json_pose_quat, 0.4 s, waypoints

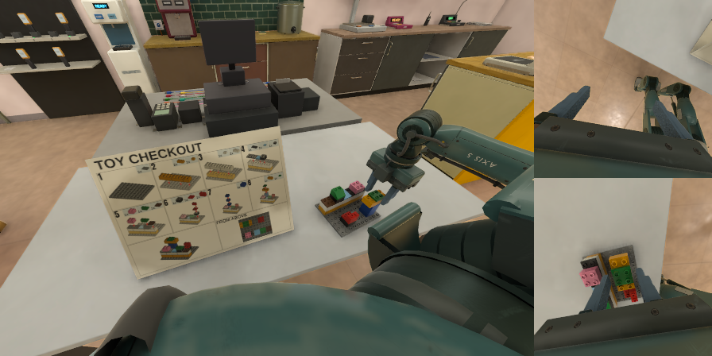R 253 -480 97, -1 0 -100, -100 5 1, 45. L 261 400 247, 0 0 -100, 0 -100 0, 110. Base. Head -29 45. Camera 101 -39 501, 62 -34 -70, -48 -88 0
{"right": {"position": [0.253, -0.480, 0.097], "rotation": [0.003, 0.690, -0.724, -0.001], "gripper": 0.045}, "left": {"position": [0.261, 0.400, 0.247], "rotation": [0.001, -1.000, 0.000, -0.001], "gripper": 0.110}, "base": [0.000, 0.000, 0.000], "head": [-0.499, 0.780]}

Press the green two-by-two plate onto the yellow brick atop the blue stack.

{"right": {"position": [0.253, -0.480, 0.151], "rotation": [-0.001, 0.690, -0.724, -0.003], "gripper": 0.083}, "head": [-0.497, 0.779]}
